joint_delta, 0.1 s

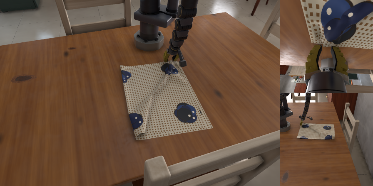R joints -54 17 2 34 9 4 1, 103 178 28, -28 -23 -93, 66 -75 -1, 26. Camera 816 422 576, -59 -34 -74, -51 86 0

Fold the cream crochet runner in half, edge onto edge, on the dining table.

R498502501500500498500498
